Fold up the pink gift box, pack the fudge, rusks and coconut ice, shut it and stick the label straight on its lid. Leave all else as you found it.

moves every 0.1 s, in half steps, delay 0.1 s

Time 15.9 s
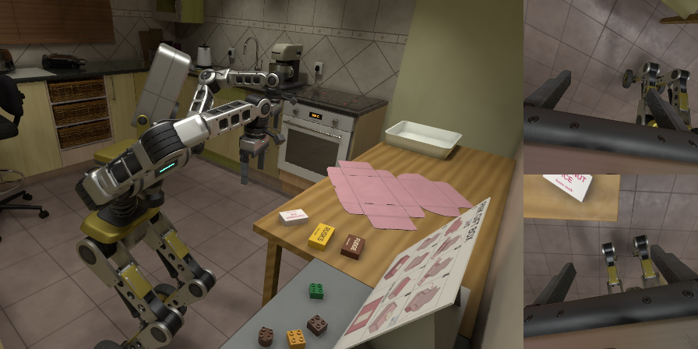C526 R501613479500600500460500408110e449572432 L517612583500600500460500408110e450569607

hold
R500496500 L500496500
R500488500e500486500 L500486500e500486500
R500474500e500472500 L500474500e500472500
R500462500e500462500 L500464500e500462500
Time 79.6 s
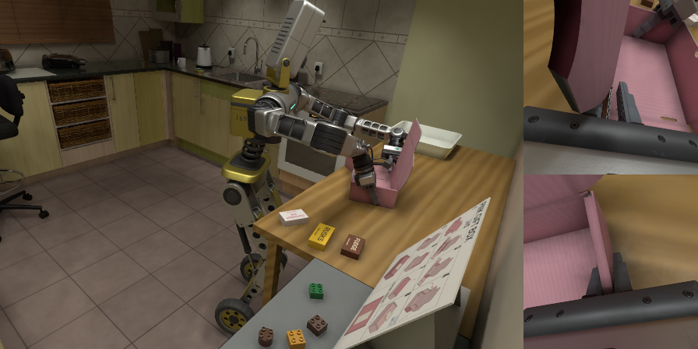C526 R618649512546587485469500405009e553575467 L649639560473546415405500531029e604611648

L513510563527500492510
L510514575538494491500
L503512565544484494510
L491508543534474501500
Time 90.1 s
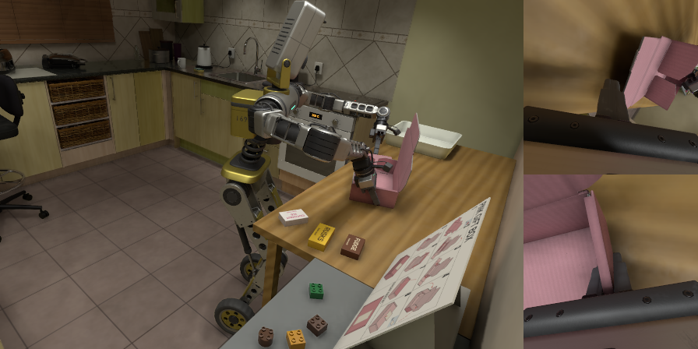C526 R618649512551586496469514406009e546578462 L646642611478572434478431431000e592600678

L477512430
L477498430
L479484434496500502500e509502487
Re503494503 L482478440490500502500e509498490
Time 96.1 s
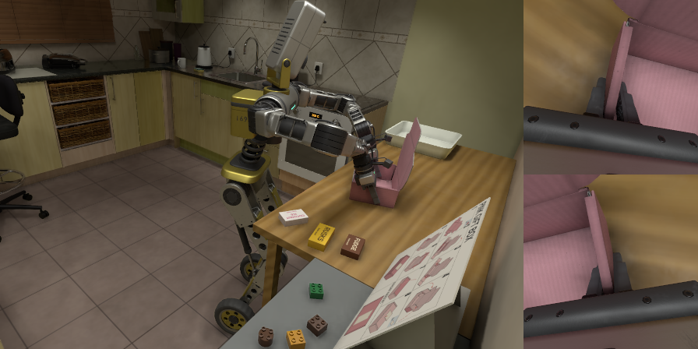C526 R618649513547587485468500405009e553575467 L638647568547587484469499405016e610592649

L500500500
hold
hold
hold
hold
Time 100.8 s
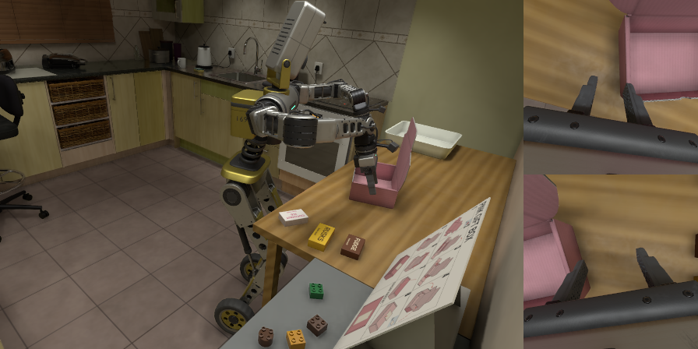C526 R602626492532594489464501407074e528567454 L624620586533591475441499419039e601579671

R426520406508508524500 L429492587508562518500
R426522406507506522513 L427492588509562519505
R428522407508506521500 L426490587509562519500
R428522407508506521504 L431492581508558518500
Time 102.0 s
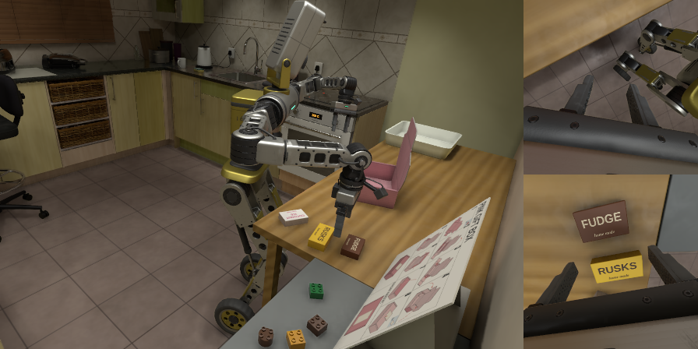C526 R569634449500600500455500411104e496578450 L599617616492597475403487480050e576579695

hold
hold
L501500501
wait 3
R538514486500502500500
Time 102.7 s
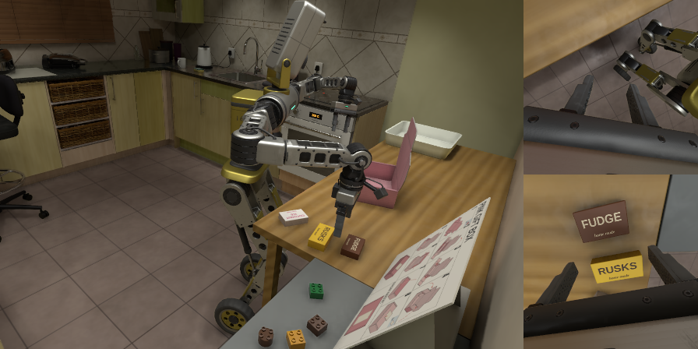C526 R569634449500600500455500411104e497578450 L599617616492597475403487480050e576579695

R570526474500506500497e573478497
R554532482e558484499
R520532493e521496500
R500538497499500499497 L497500500
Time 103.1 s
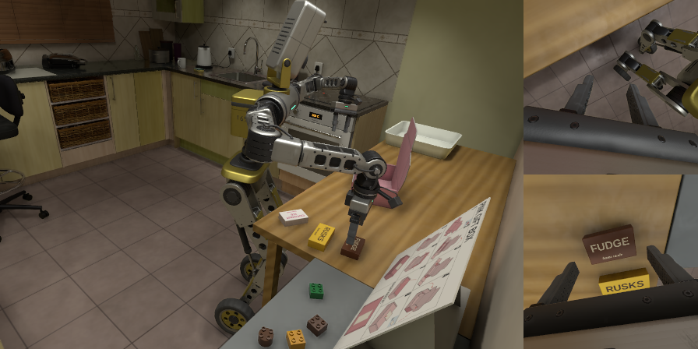C526 R579639446499600500452500412101e507575450 L599617616492597475403487480050e576579695

R499540499
R500536500500500500497
R500528500
R500520500500500500497
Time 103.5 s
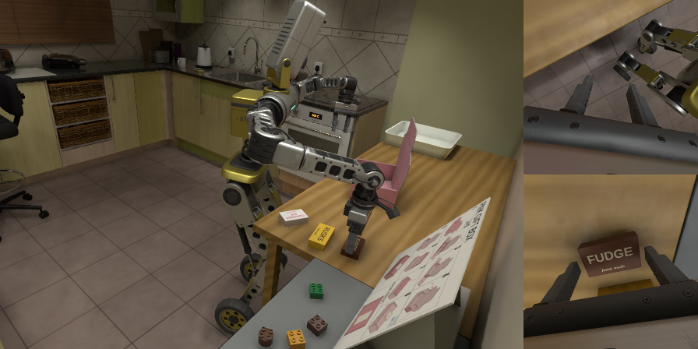C526 R578647445499600500452500412095e508576450 L599617616492597475403487480050e576579695

R500514500
R500508500500500500497
R500504500
R500502500501500499497
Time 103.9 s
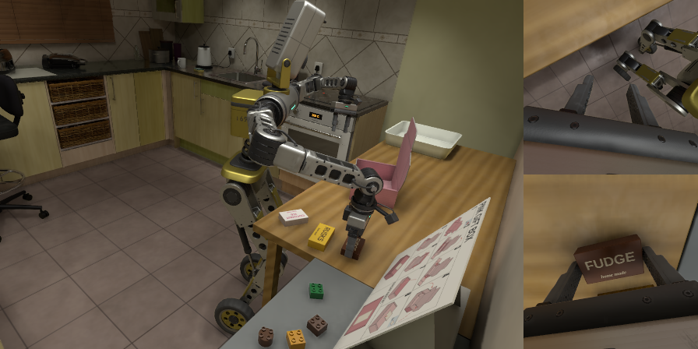C526 R578650445499600500452500412089e509577450 L599617616492597475403487480050e576579695

hold
R500500500500500500497
hold
R500500500500500500497
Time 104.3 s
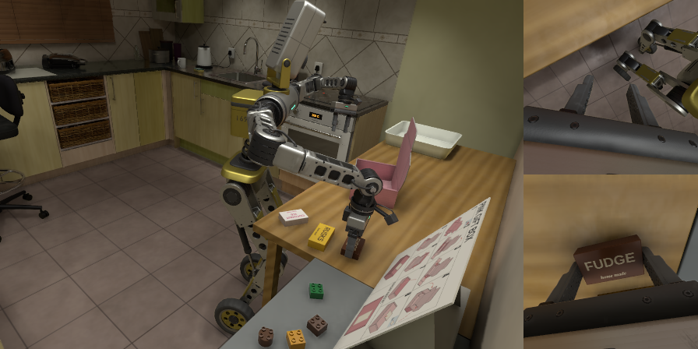C526 R578650445500600500452500412084e509577450 L599617616492597475403487480050e576579695

hold
R500500500500500500497
hold
R500500500500500500497
hold
hold
R499500499500500500497
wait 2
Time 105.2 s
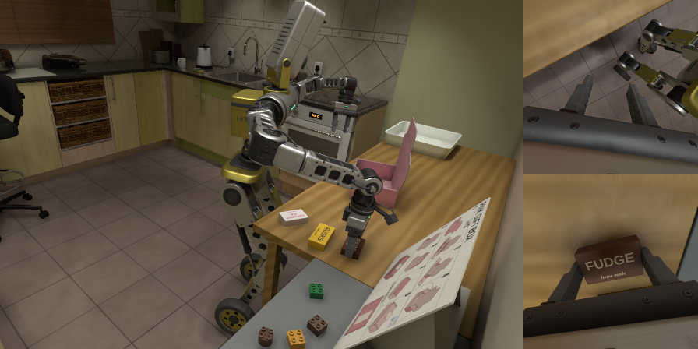C526 R578650445500600500452500412081e509577450 L599617616492597475403487480050e576579695

hold
R502448504500510500500
R505402513500524500500
R520402543499538499500 L499500501
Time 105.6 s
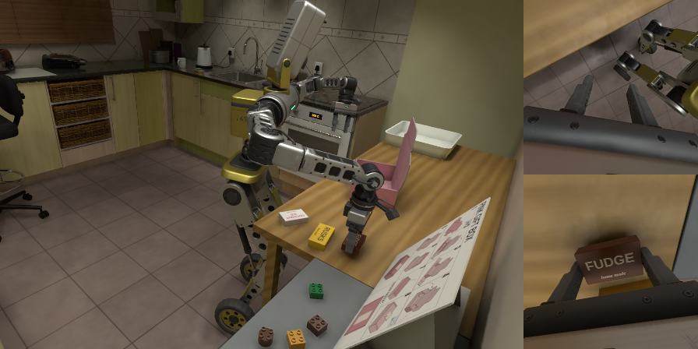C526 R579643446500600500447500415081e508577450 L599617616492597475403487480050e576579695

R536432576500550500500e531470504
R548458598500554500500
R551472607500556500500
R552480610501556501500
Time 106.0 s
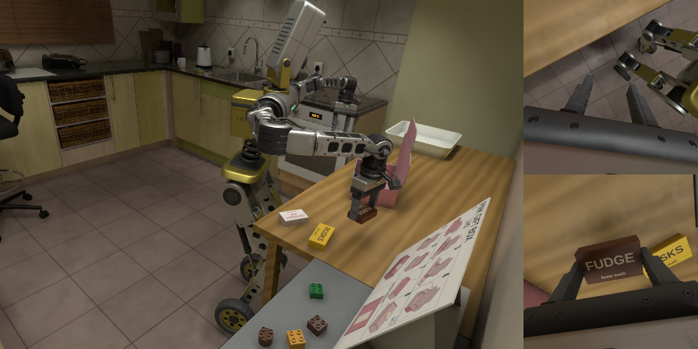C526 R587630463500600500420500439081e514571451 L599617616492597475403487480050e576579695

R552480610501556501500e580468525
R552484610500556500500e582466532
R552486610499556499500e584472539
R553492611501556499500e586478546
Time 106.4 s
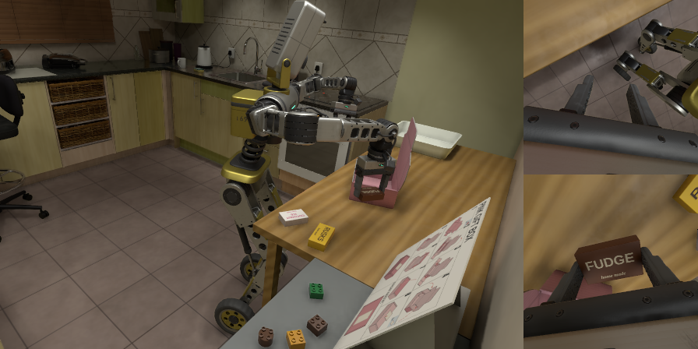C526 R598626487500600499403499477081e531565456 L599617616492597475403487480050e576579695

R553496611501558499500e584480553
R553498611501556499500e582480561
R552500610501552499500
R550506605500538500500
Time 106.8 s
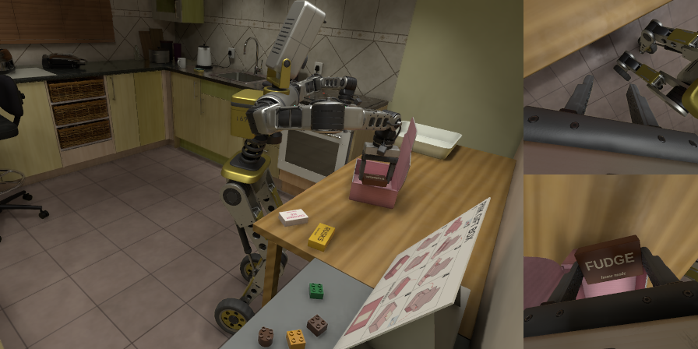C526 R611625515500600500403500523081e554559472 L599617616492597476403487480050e576579695

R545512596500520500500
R527510557501508499500
R508504518
hold
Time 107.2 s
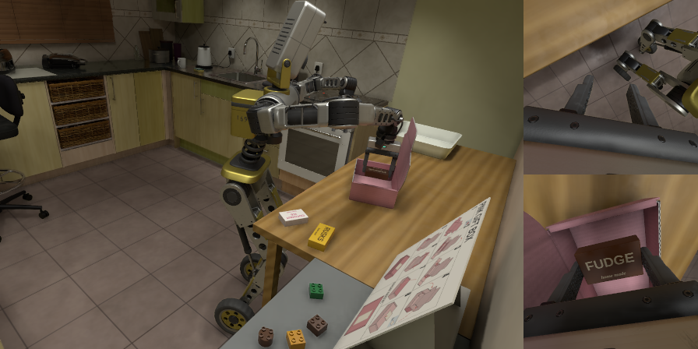C526 R617627528500600500406500533081e563560481 L599617617492597475403487480050e576579695

hold
hold
hold
R499536501
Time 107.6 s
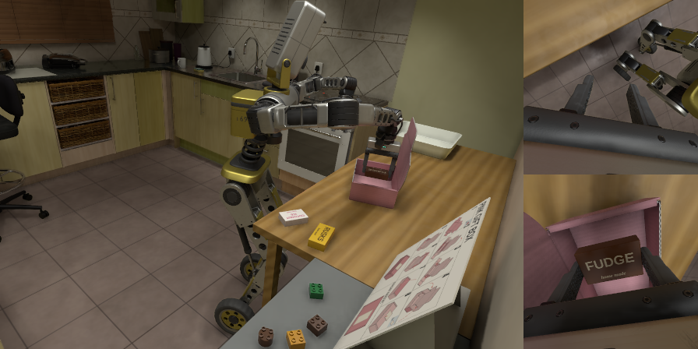C526 R617627528500600500405500533081e563560481 L599617616492597475403487480050e576579695

R497574503e513530504
R499584501e513534504
R500572500e512530505
R500554500
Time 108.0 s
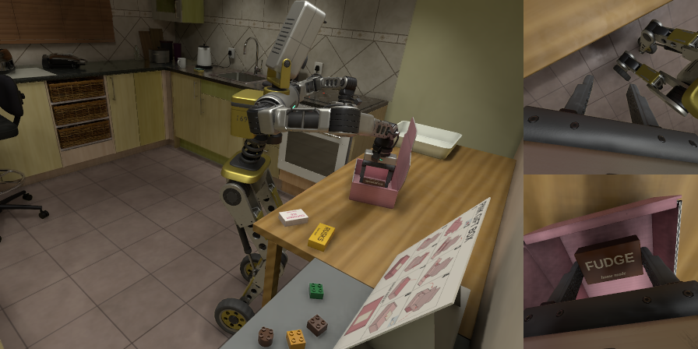C526 R617642528500600500405500533081e565565482 L599617616492597475403487480050e576579695

R500536500
R499522499
R498512496
R498504493
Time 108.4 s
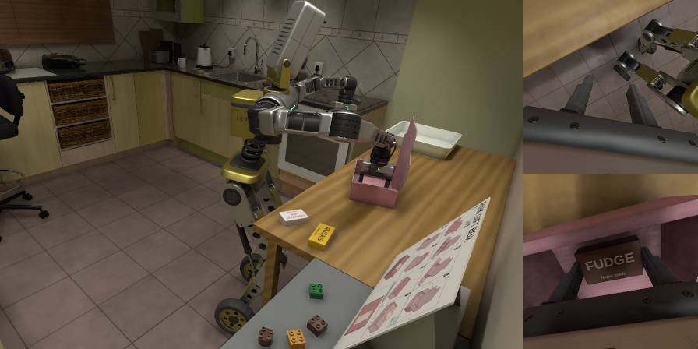C526 R617649528500600500405500532081e566570482 L599617616492597475403487480050e576579695

R497502492
R497500494
hold
hold
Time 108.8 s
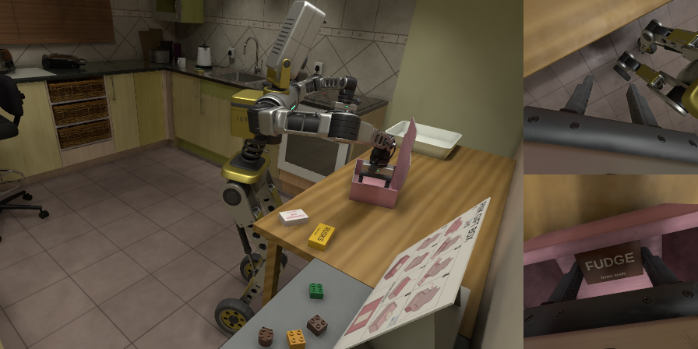C526 R616650527500600500405500532081e566570481 L599617616492597475403487480050e576579695

hold
R500500500500500500506
hold
R500500500
hold
R500498500
R500494500
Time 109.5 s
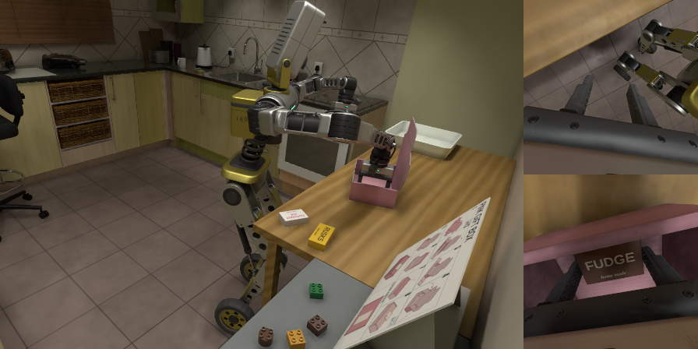C526 R616650527500600500405500532087e566570481 L599617616492597475403487480050e576579695

R500482500
R500462500
R500434500
R499408499
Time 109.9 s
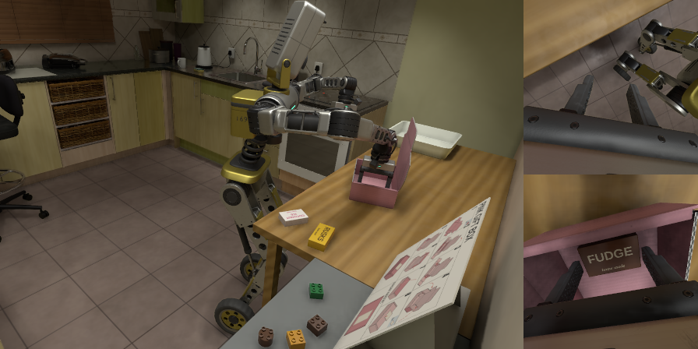C526 R616643527500600500405500532087e565568481 L599617616492597475403487480050e576579695

R485410484500500500497e474454484
R463434455499502501497e453460462
R445462430499506501500e434474442
R434484421500506500500
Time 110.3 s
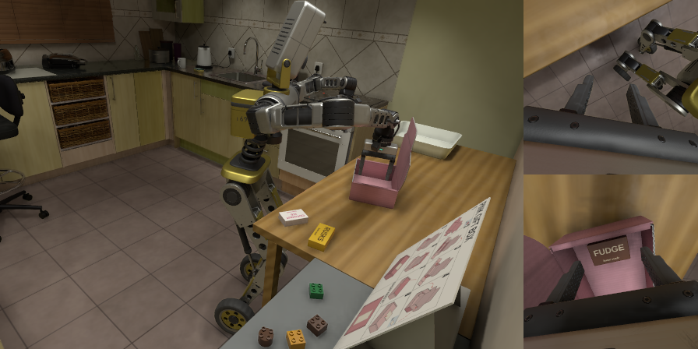C526 R609626518500600500406500534084e554558472 L599617616492597475403487480050e576579695

R430496417500506500497
R430502414500506500500
R431502415500506500500
R430504417500506503500
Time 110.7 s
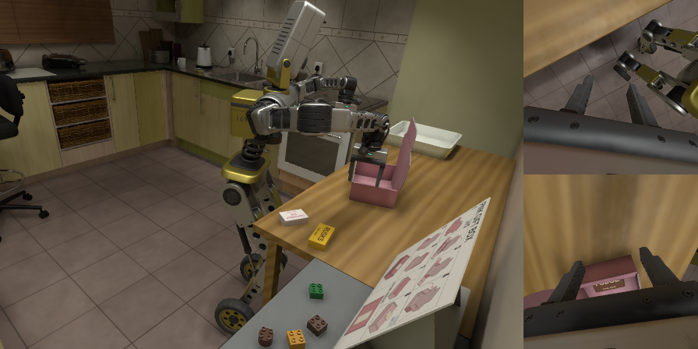C526 R596626502501600500407501538081e540560461 L599617616492597475403487480050e576579695

R430508417500506503496e406522463
R431514415499506501500e401526469
R431516415499506501500
R430518417499506501500
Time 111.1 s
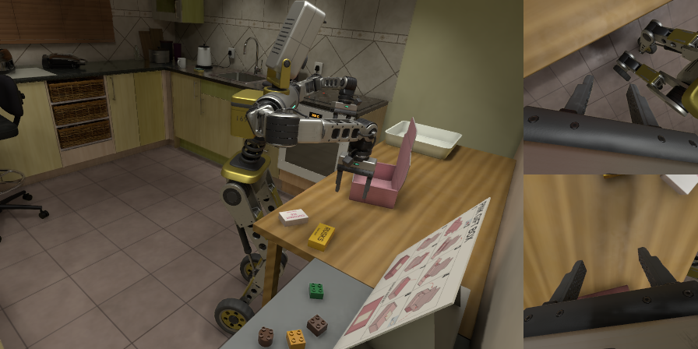C526 R578628481500600500410500543077e513568451 L599617616492597475403487480050e576579695

R431518418500506500496
R431518418500506500500
R433518417499506501500
R431520415499506501500
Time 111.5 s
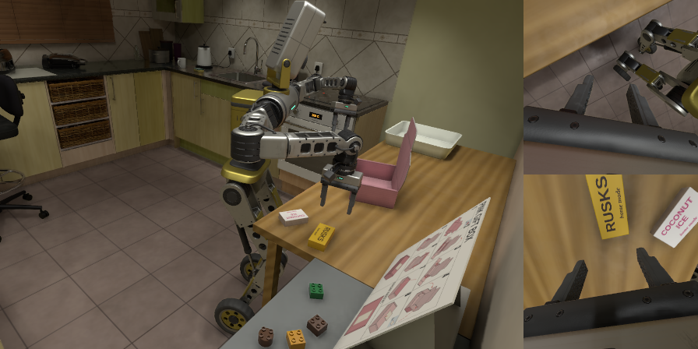C526 R565632465500600500411500546073e496576450 L599617616492597475403487480050e576579695

R446516434
R475508469
R497500494
hold
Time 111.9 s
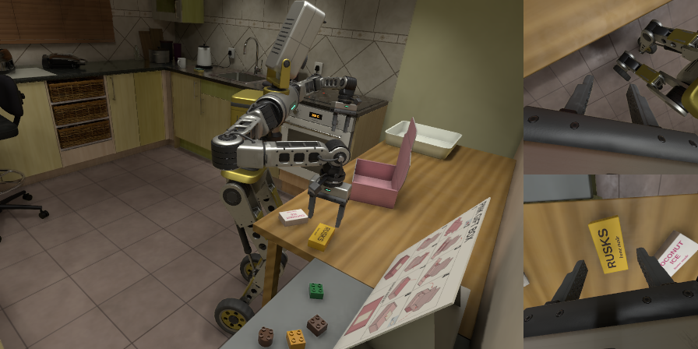C526 R556634454500600500412500548073e484583453 L599617616492597475403487480050e576579695

hold
hold
R500526503500500500497
R500552503
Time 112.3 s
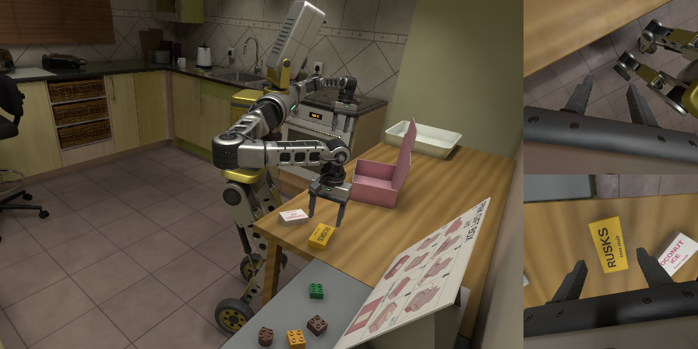C526 R556635454500600500412500548073e484583453 L599617616492597475403487480050e576579695

R500556500500500500497
R500546500
R500536500500500500497
R500528500
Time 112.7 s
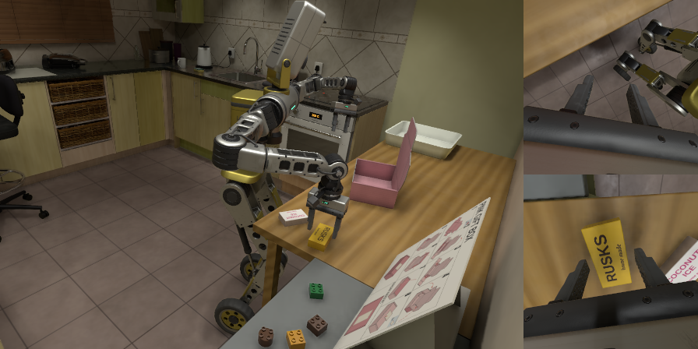C526 R556646455499600500412500548064e485583453 L599617616492597475403487480050e576579695

R500520500500500500497
R500514500
R500508500500500500497
R500504500
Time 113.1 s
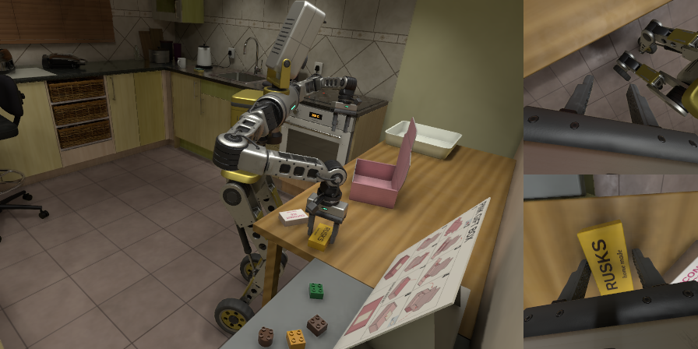C526 R556650454499600500412499548058e485583452 L599617616492597475403487480050e576579695

R500502500499500499497
hold
R500500500500500500497
hold
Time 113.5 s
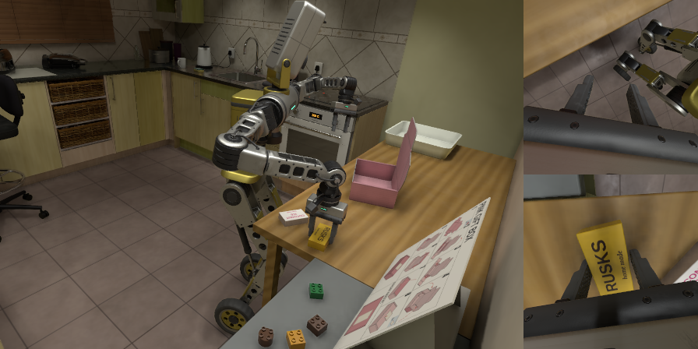C526 R556651455500600499412500548052e485583453 L599617616492597475403487480050e576579695

R500500500500500500497
hold
R500500500500500500497
hold
R500492500500498500500
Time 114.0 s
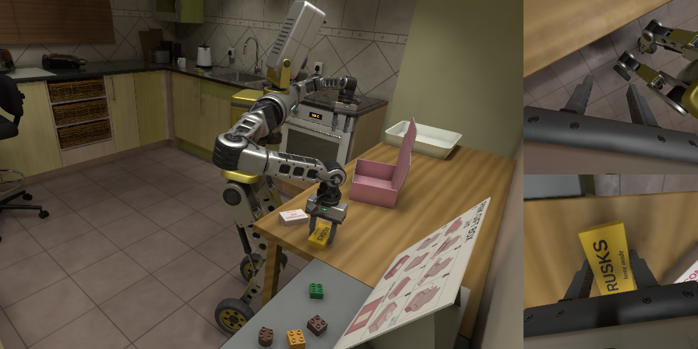C526 R556651454500600500412500548050e485583453 L599617616492597475403487480050e576579695

R501450501500490500497
R508410510501480499500
R526410534500464500500
R545432560499452501500
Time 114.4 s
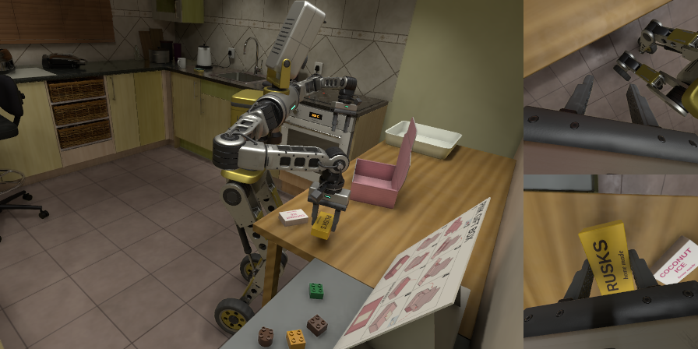C526 R557638456501600500408501538050e485583453 L599617616492597475403487480050e576579695

R562456578500446500500
R569474588501446501500e590450490
R571482592501446501500
R572480590500446500500
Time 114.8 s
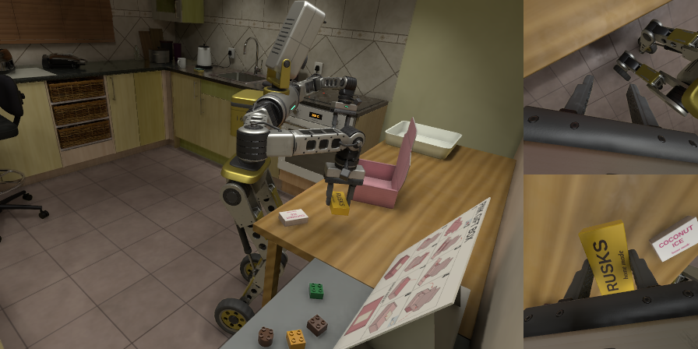C526 R571629474500600500400500498050e500575450 L599617616492597476403487480050e576579695

R569484590501446499500
R569486590501446499500
R571490592501446499500e606466535
R571494592500446500500e605470545
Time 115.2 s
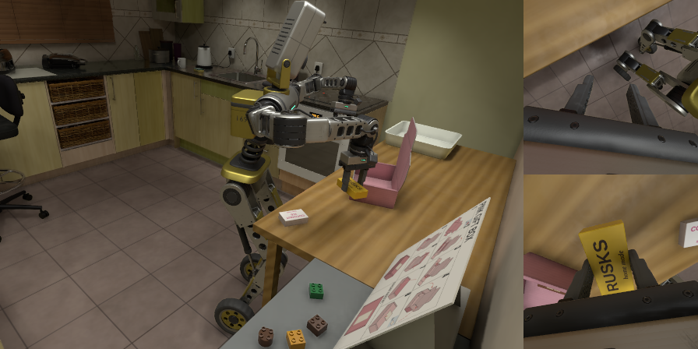C526 R586626494500600500409500458050e523566453 L599617616493597476403487480050e576579695

R571496592500446500500e601480552
R571500592501446499500e596490558
R572500590501446499500
R571500592500446500500
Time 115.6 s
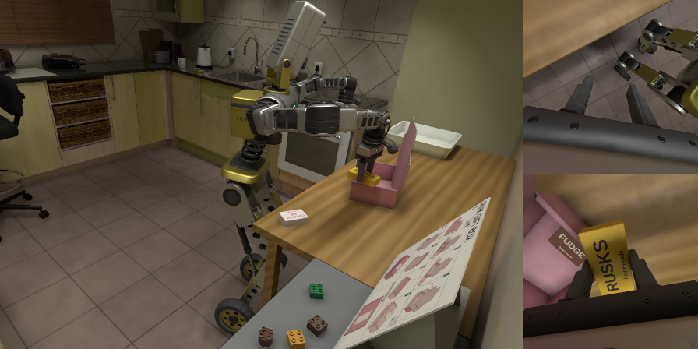C526 R602625514500600500434500425050e546561465 L599617616492597476403487480050e576580695

R571500592500446500500
R569500590501450499500
R568506586501470499500e563506585
R562512578
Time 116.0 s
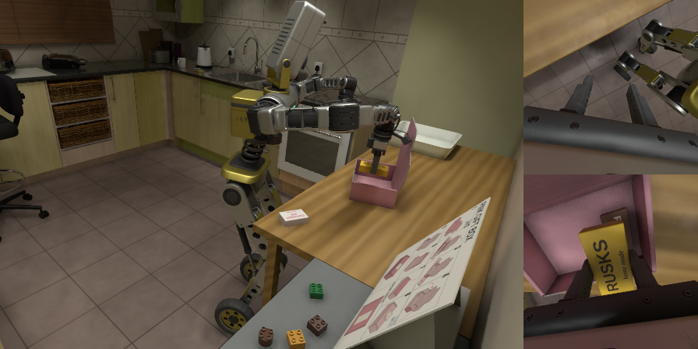C526 R617625534499600500467500406050e564563482 L599617616493597476403487480050e576580695

R539510546
hold
R501500496
hold
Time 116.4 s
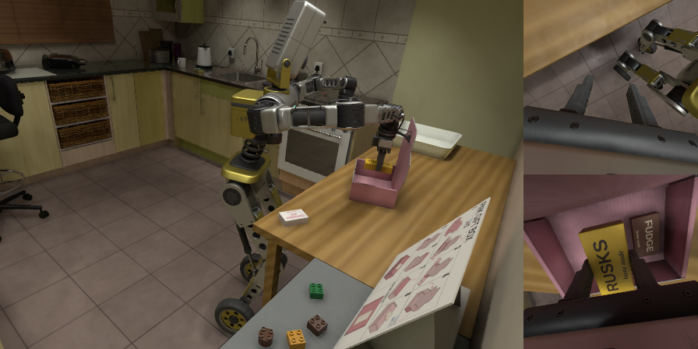C526 R624627543499600500468500405050e572564494 L599617616492597475403487480050e576579695

hold
hold
hold
R501498499
R501498499
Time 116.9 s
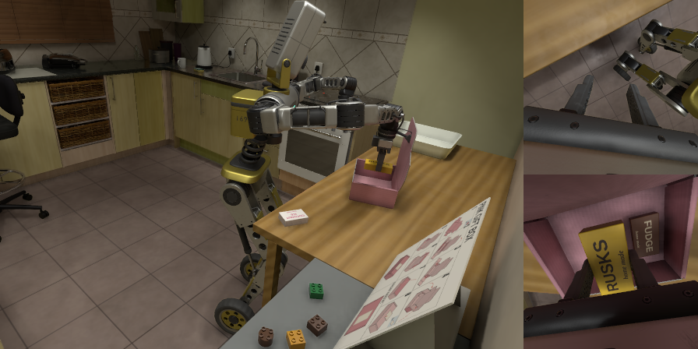C526 R624627542500600500468500405050e571564493 L599617616492597475403487480050e576579695

hold
hold
R501538499
R501576499
R500586500
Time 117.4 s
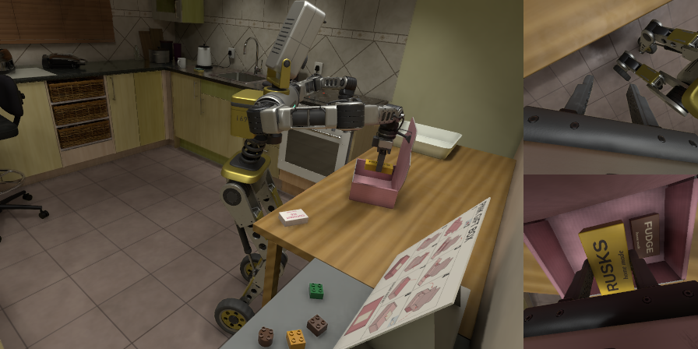C526 R624630542500600500467500405050e572566493 L599617617493597475403487480050e576579695

R500572500
R500554500e504522504
R500538500
R499522499
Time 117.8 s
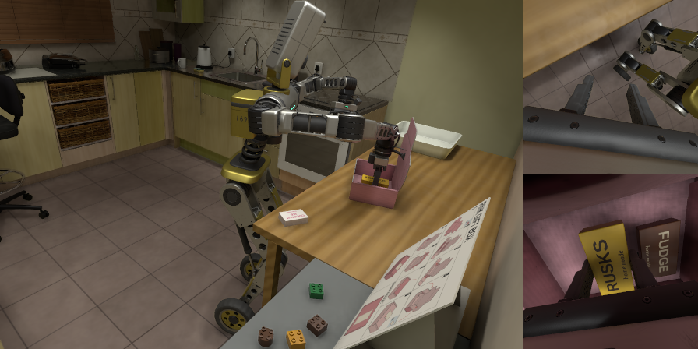C526 R624646542500600500467500405050e573574494 L599617616492597475403487480050e576579695

R497512497
R497506494
R497502494
R498500496
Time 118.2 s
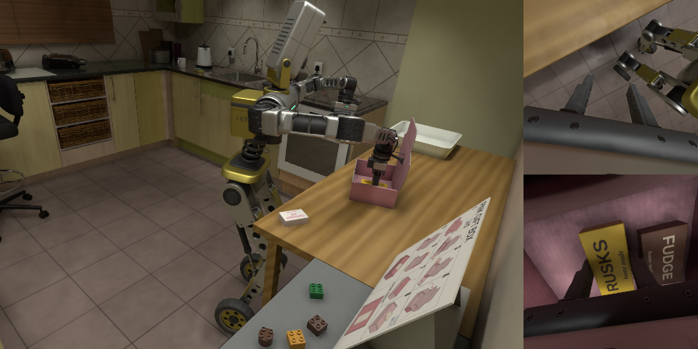C526 R624650541500600500468500405050e573575493 L599617616492597475403487480050e576579695

hold
hold
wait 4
R500500503
hold
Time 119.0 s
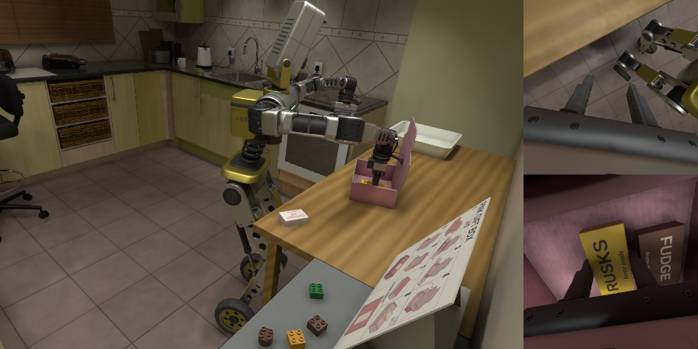C526 R623650541500600500468500405050e573575493 L599617616492597475403487480050e576579695

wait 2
R499500499500500500506
hold
R500498500
hold
